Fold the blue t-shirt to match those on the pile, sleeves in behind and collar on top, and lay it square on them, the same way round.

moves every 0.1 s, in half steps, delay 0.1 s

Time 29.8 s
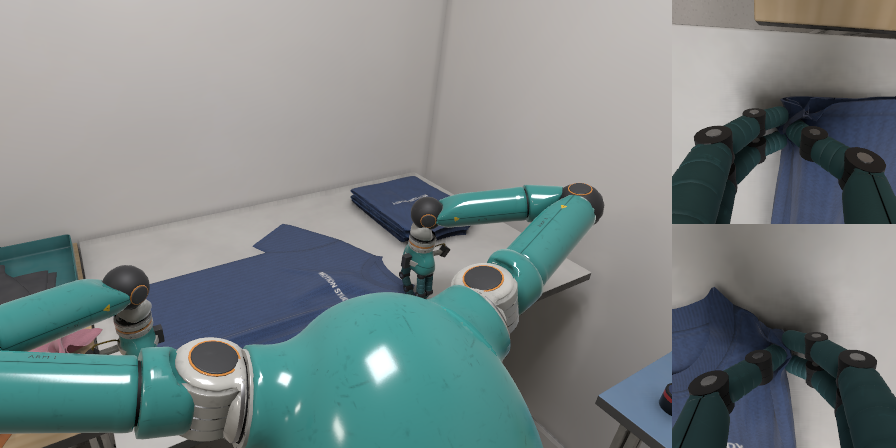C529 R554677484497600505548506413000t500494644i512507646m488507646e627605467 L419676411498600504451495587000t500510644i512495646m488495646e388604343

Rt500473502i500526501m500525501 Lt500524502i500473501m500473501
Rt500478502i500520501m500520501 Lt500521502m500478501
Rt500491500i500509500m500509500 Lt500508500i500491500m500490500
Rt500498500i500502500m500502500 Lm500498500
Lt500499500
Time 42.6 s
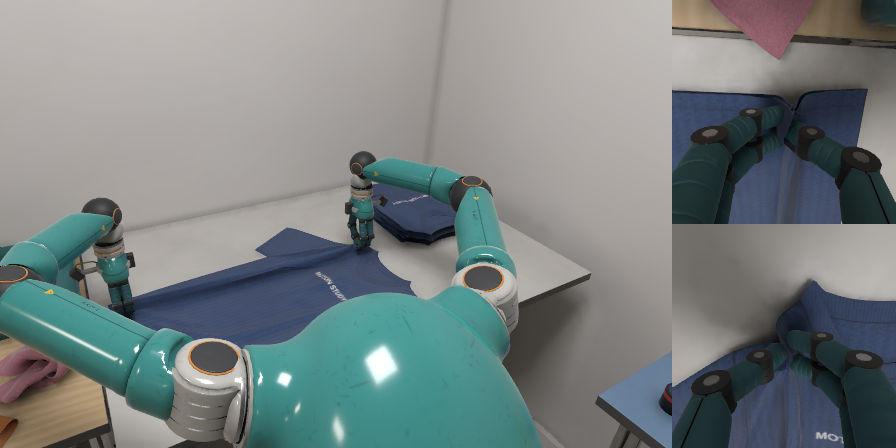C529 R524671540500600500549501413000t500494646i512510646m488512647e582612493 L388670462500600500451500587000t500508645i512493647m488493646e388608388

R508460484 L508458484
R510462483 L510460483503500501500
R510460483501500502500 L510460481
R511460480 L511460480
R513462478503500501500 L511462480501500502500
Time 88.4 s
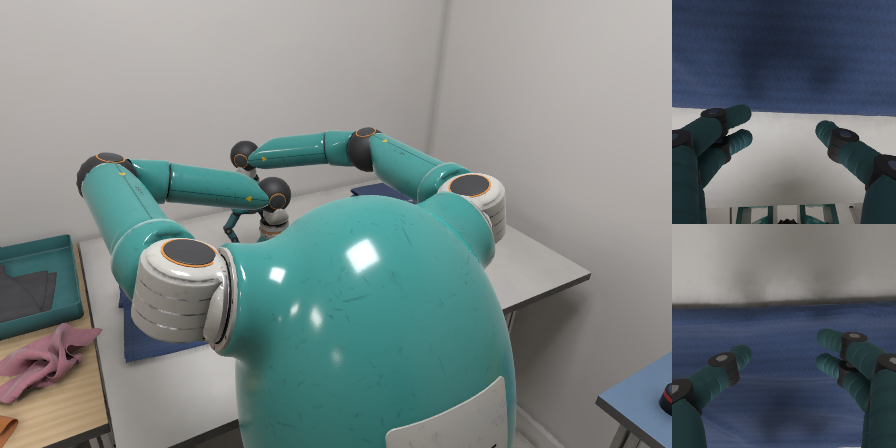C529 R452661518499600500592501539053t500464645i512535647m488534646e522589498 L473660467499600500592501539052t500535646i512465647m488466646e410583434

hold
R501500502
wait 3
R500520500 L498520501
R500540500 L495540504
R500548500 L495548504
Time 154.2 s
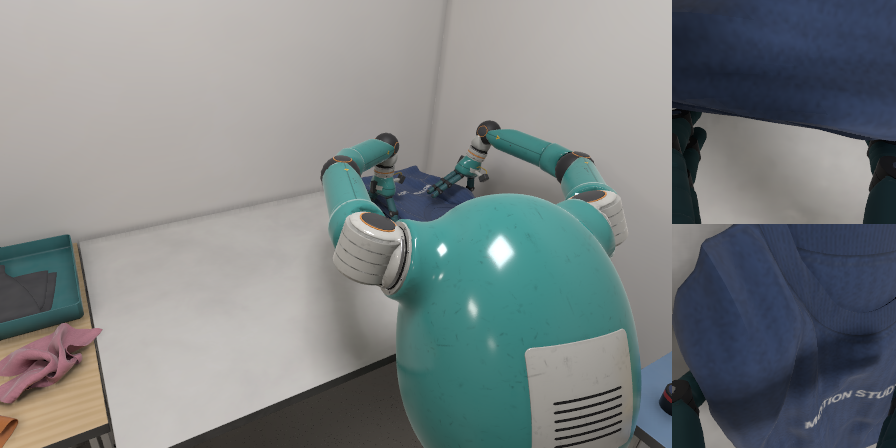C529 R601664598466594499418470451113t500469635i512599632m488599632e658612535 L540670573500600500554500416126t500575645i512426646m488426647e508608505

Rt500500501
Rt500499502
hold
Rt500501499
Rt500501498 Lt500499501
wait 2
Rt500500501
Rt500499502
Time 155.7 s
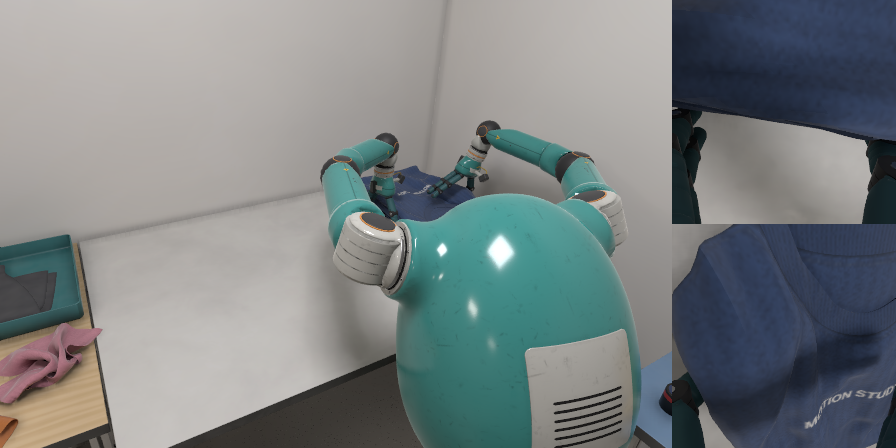C529 R601664598466594499418470451115t500468635i512599632m488599632e658612535 L540670573500600500554500416126t500575646i512426646m488426647e508608505

hold
hold
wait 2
Lt500500501
hold
hold
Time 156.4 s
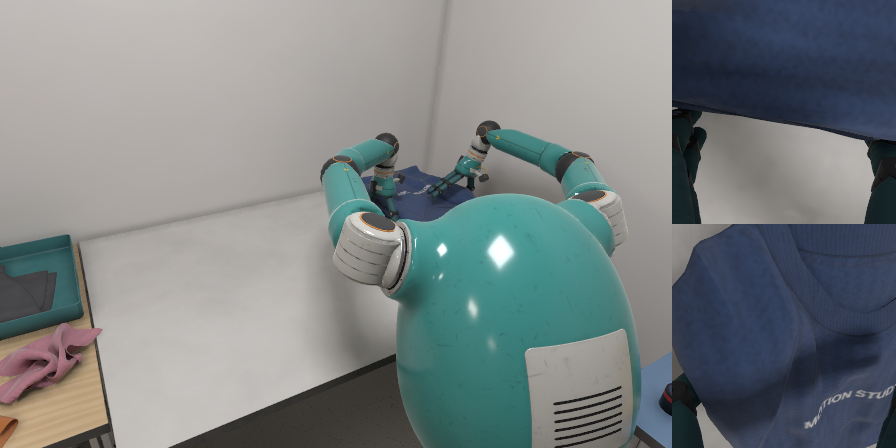C529 R601664598466594499418470451116t500466634i512599632m488599632e658612535 L540670573500600500554500416126t500575645i512426646m488426647e508608505

hold
hold
Lt500499500
hold
hold
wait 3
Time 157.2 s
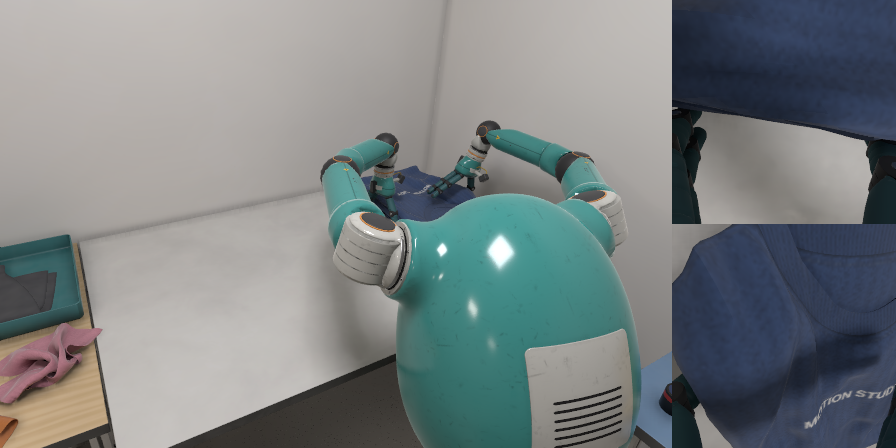C529 R601664598466594499418470451116t500466634i512599632m488599632e658612535 L540670573500600500554500416126t500575646i512426646m488426647e508608505

R491496495
R484494492
R484494492
R489496494
R497498493497500499500
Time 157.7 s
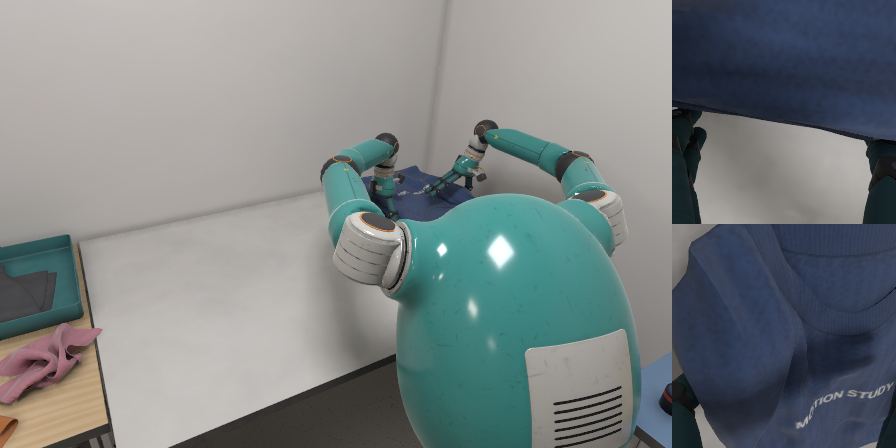C529 R598663597466594499418470451116t500466634i512599632m488599632e658612535 L540670573500600500554500416126t500575646i512426646m488426647e508608505

R504498490495498498500 L498500501
R509500485495498498500 L497500499
R510500483495498498500 L497500497t500500499
R511500480495498498500 L497500497t500501500
R514500481494498496500 L495500498t500501500
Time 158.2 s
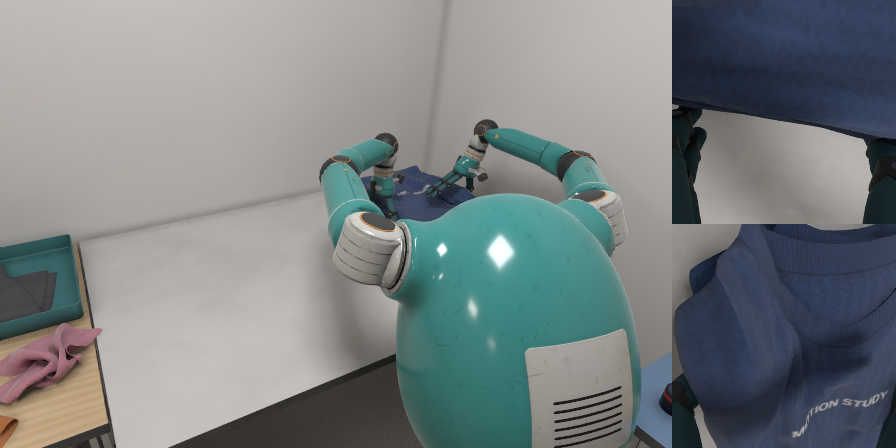C529 R599663593468595494418469451117t500466634i512599632m488599632e660611534 L540670572500600500554500416126t500574645i512426646m488426647e507608505

R514500481494498496500 L495500498
R510500483495498498500 L495500498
R511502485495498498500 L495500498
R511502485495498498500 L494498496
R511502485495498498500 L494498496
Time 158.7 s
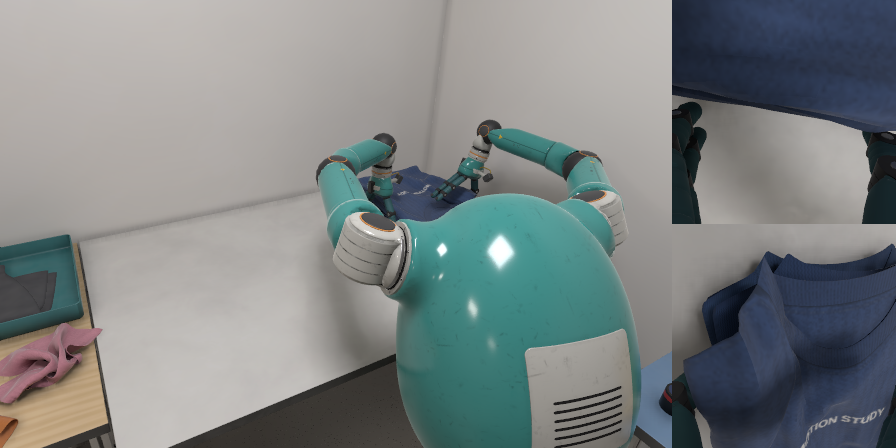C529 R603663588471595489418469451116t500466634i512599632m488599632e663611533 L538670572500600500554500416126t500575646i512426646m488426647e504608505

R512502487 L494498496
R512502487497500497500 L496498495
R514500486495498498500 L494496496
R514500486495498498500 L493496499
R512502487497498497500 L495496498
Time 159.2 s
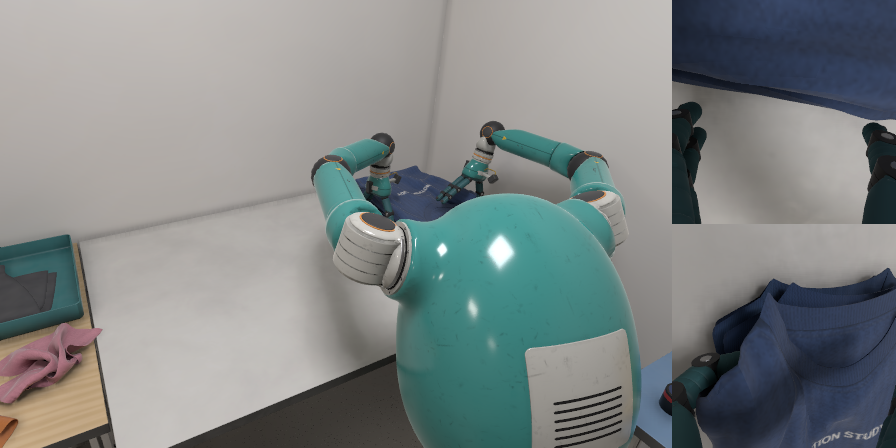C529 R606663584473595485419469451116t500466634i512599632m488599632e666611532 L536669571500600500555500416126t500575646i512426646m488426647e502607504

R512502487497498497500 L496496495
R512500487495498498500 L494496496
R514500486497500497500 L493494499
R514500488497500497500 L495490498
R514498488497498497500 L497486497
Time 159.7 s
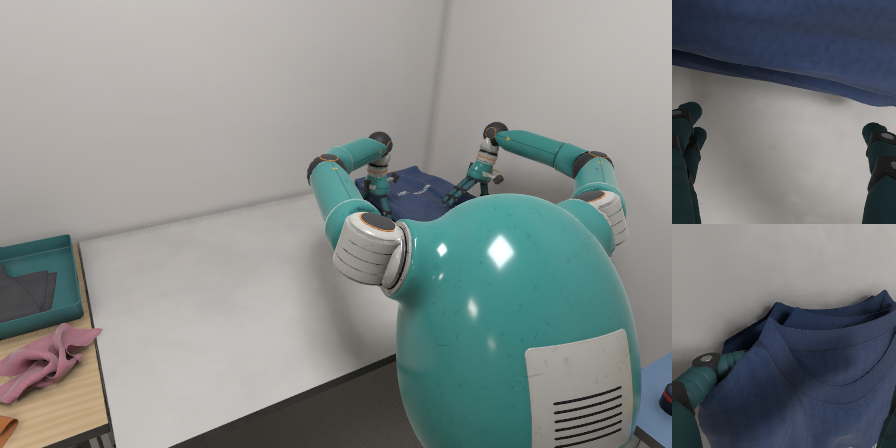C529 R610663580476595482418470451116t500466634i512599632m488599632e668610531 L535667570500600500555500416126t500575646i512426646m488426647e500606504

R513498488497498497500 L495486498
R513498488497498497500 L495486498
R513496488497498497500 L497484497
R508496493 L497490497
R503500497499500498500
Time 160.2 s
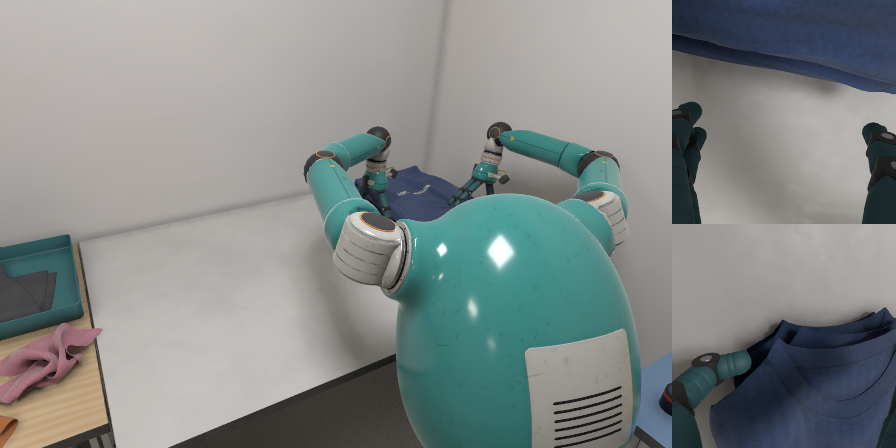C529 R613663577478595478418470451116t500466634i512599632m488599632e670609530 L534664569500600500554500416126t500575646i512426646m488426647e498604503

hold
hold
hold
hold
R497470497505502496500t500490507i500475515m500478513e505476496 L500468496503500501500
R495442493509502494500t500467513m500478514 L499436492505500502500
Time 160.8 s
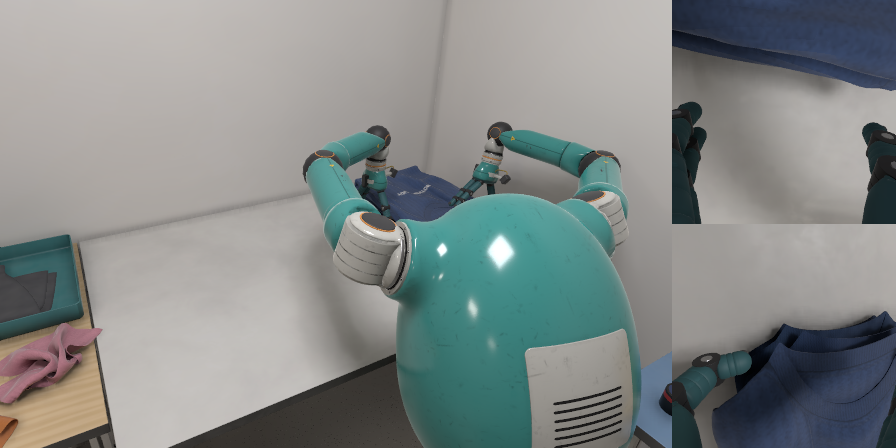C529 R614662576479595478418471451116t500466635i512599632m488599632e671607529 L534663569500600500555500416126t500575646i512426646m488426647e497603503

R494428491510502494500t500462510m500479512 L499422487507500501500
R492434490510504492500 L498430486505500502500
R489432494510504492500t500486498m500494502 L499428487505502502500
R489432494508502493500 L498432486505502502500
R486432493508500493500t500498499 L497432482
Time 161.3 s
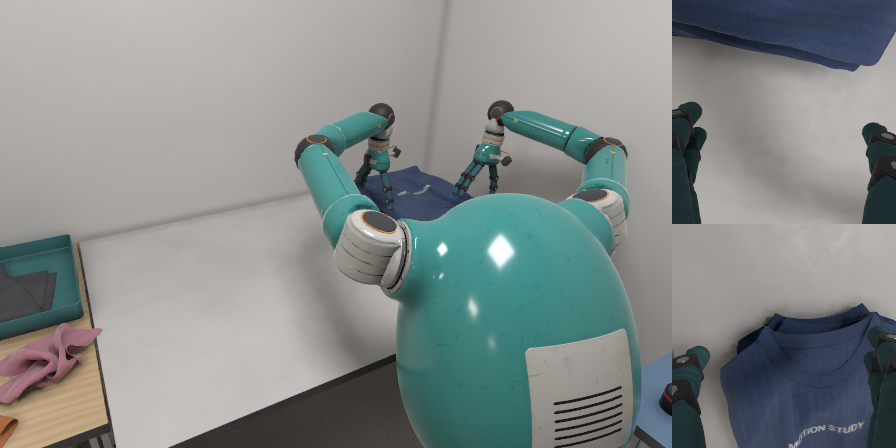C529 R611643574486598488415482451126t500426646i512575647m488574647e670598529 L533642565498600506554506416126t500575646i512426646m488426647e492592500

R482434492508500493500 L498432479503500501500
R477434492507500495500 L497434477504502500500
R475432493507502495500 L497436476
R474432493507502495500e472460505 L498436473503502501500
R471434492506500493500 L499438470
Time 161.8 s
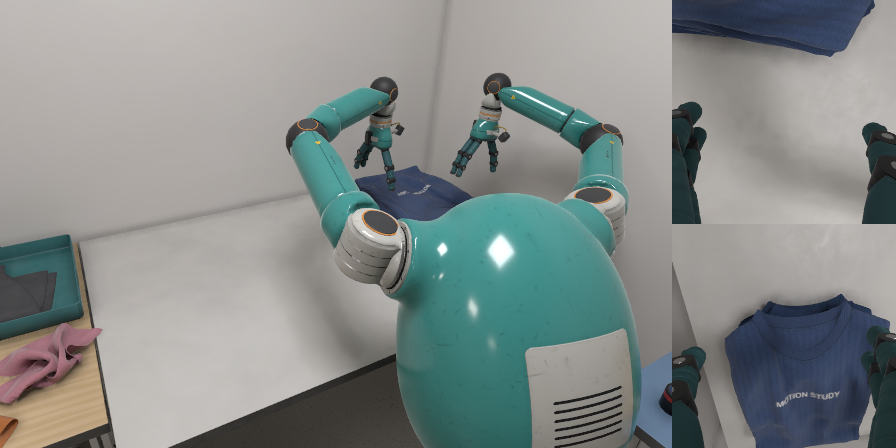C529 R606625573492600496413491451126t500425645i512575647m488574647e664589530 L532624559497599510553510416126t500575646i512426646m488426647e488582496

R469432493506500493500 L498438468503502501500
R465434493507500495500e465432493 L497440467503502501500e490484491
R463432494509500494500e464418485 L496440465503502501500e487466477
R465436493509502494500e462434485 L496446465503502501500e489450472
R478464494e474466493 L499466477e494470481
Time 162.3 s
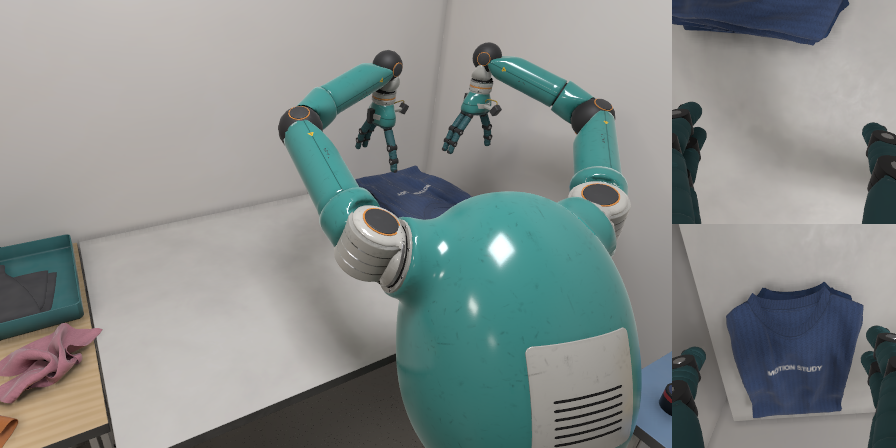C529 R598608571497600502413498451126t500425645i512575647m488574647e656575529 L532609551497599513551513415126t500575646i512426646m488426647e485575492

R493484499
hold
hold
R500500500
L499500498
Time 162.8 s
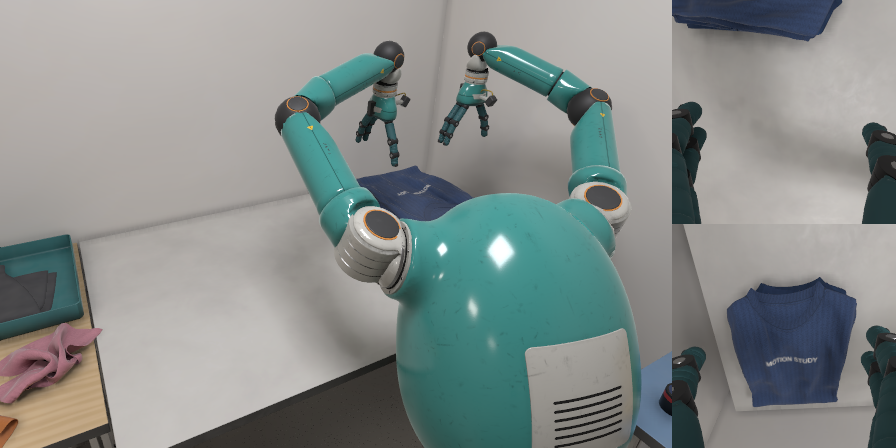C529 R595603571498600503413500451126t500425645i512575647m488574647e652571528 L532604548496599513551513415126t500575646i512426646m488426647e485571490

R498508501t500509500i500491500m500492500 L494502490
R493522499t500513500i500487500m500488500 L483502474500498500500
R490530496t500512500m500489500 L476502462
R491532495t500509499i500490499m500490499 L475502459
R491532495t500506500i500489500m500490500 L475502460
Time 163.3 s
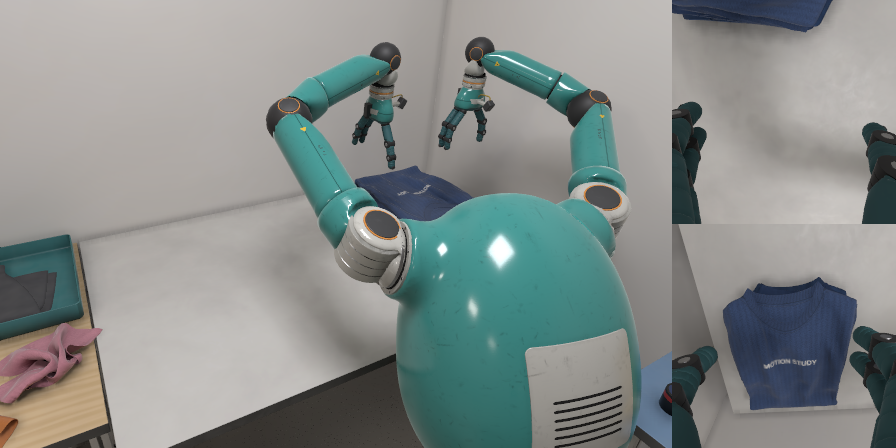C529 R594607570498600503413500451109t500437646i512563647m488563647e653573529 L529605543496599514552514415126t500575646i512426646m488426647e479571487

R490532496t500506500i500489500m500489500 L479502463
R490534496t500506500i500488500m500489500 L479502465
R490534496t500507500i500488500m500489500 L479502465499498498500
R490532496497500499500t500507500i500488500m500489500 L479502465
R489532494t500508500i500488500m500488500 L480502467498498501500
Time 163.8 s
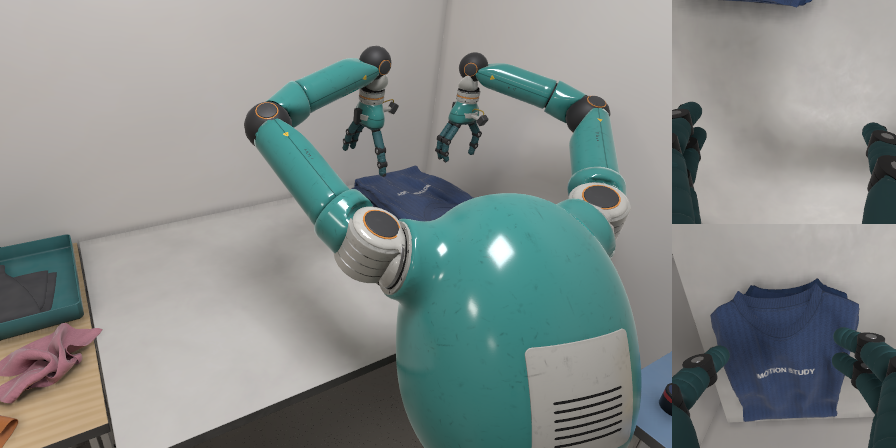C529 R591617569498600503413500451081t500447645i512545647m488546647e653577531 L522606532497599514552513416126t500575646i512426646m488426647e468572478

R487532495t500508500i500488500m500488500 L481502469
R488532496t500509500i500488500m500488500 L482502471
R489534494t500509500i500488500m500488500 L482502473
R489532494t500511500i500489500m500488500 L485502474500498500500
R487532495t500512500i500494500m500494500 L486502476
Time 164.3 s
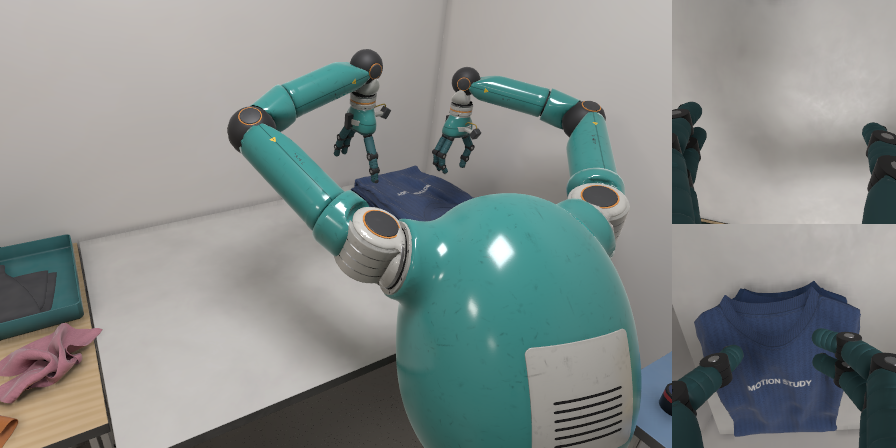C529 R588626567499600502413500451051t500460646i512527647m488528647e653580532 L516606524496599513553513416126t500575646i512426646m488426647e462573472

R487532495t500512500i500496500m500495500 L487502477
R487532495t500512500 L487502479
R487532495t500507498i500493498m500492498 L488502481e487496479
R487532495t500503500i500499500m500499500 L491502482499498498500
R486530493t500502500i500501500m500501500 L491502482
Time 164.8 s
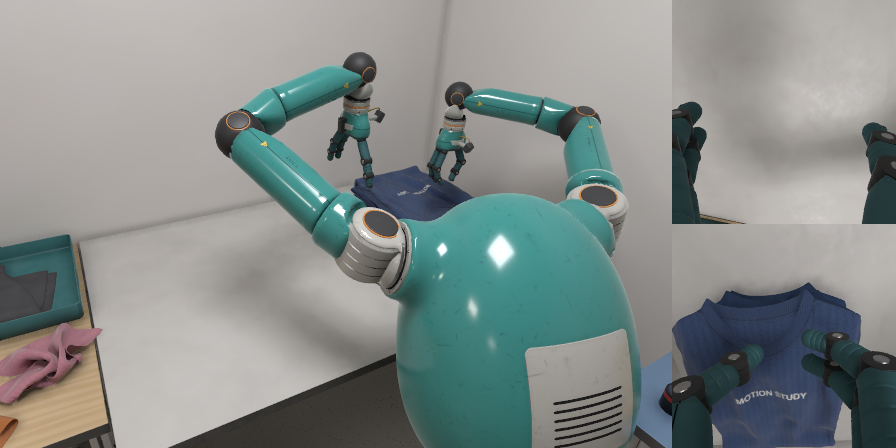C529 R584635566499600502413500451027t500476645i512520646m488519646e651584534 L513607518496599514554513417126t500575646i512426646m488426647e458573467

R484532492 L490504485
R482532492497500499500 L490502487
R481532490 L493502488
R479530491 L493502488
R481532490 L493502488
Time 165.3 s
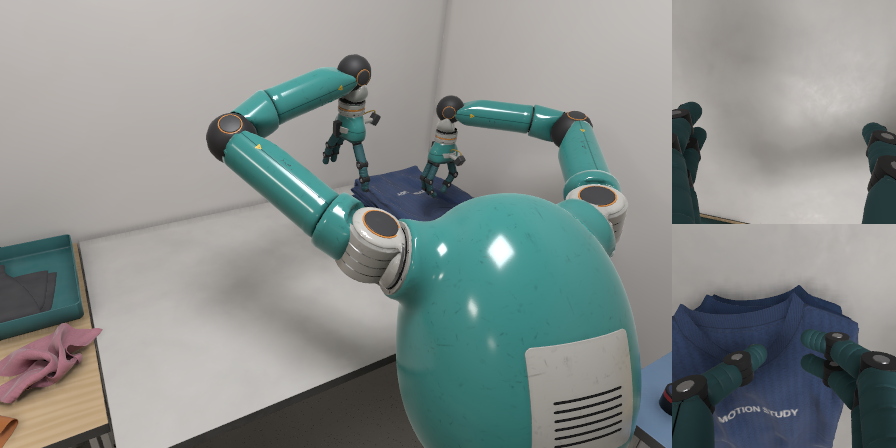C529 R580643564499600501413500451027t500477645i512522646m488522647e649587535 L511607514497599513554513417126t500575646i512426646m488426647e456573464

R481532490 L493502488
R482532492e486504503 L494502490
R486530493e486504503 L494502491
R489530494 L494502491
R492534497497498499500 L494502491
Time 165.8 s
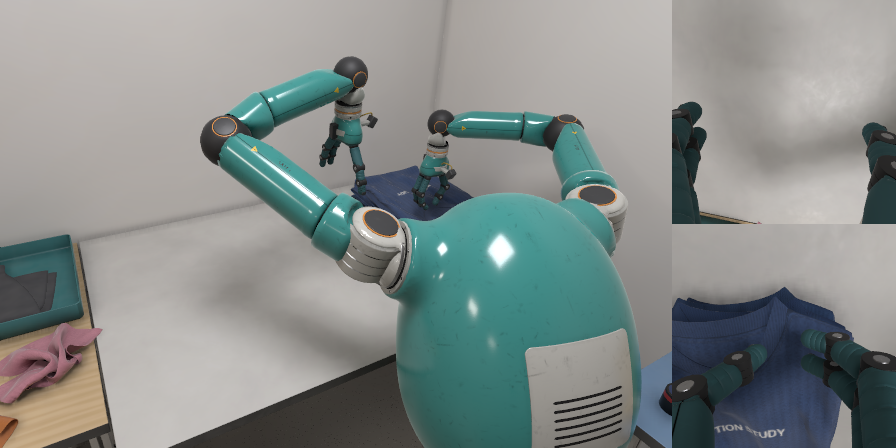C529 R574652561500600501413500451027t500477645i512522646m488522647e645590537 L509608511497599513554513417126t500575646i512426646m488426647e454573460

R496534500 L494500491
R500536500500500500500 L494500491
R500536500 L497500493
R500536500 L498500494
R500528500 L498500494
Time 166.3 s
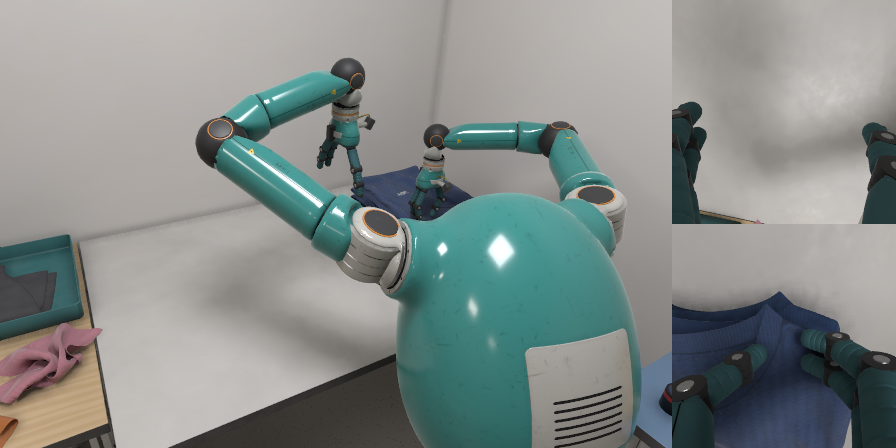C529 R573662561500600500413500451027t500477645i512522646m488522647e643595538 L507608508497599513554513417126t500575646i512426646m488426647e453574458

hold
L500500500
hold
hold
Rm500502502
